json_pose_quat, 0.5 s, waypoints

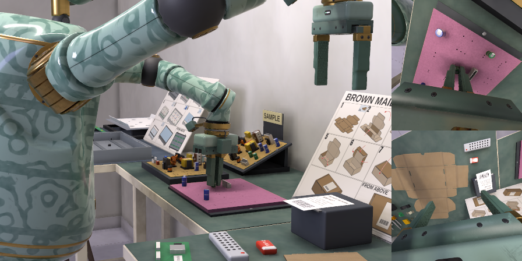R 510 -425 321, 0 0 -100, 0 100 0, 110. L 477 125 34, -6 -2 -100, 94 34 -6, 10. Base. Camera 26 -1262 374, 28 95 -14, 96 -28 0
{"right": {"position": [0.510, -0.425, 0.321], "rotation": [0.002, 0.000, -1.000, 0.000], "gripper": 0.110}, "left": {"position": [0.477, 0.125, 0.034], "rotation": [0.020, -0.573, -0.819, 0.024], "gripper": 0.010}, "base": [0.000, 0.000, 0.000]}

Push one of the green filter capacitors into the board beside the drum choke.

{"right": {"position": [0.508, -0.425, 0.322], "rotation": [0.000, 0.000, -1.000, 0.000]}, "left": {"position": [0.476, 0.124, 0.048], "rotation": [0.021, -0.573, -0.819, 0.028], "gripper": 0.000}}
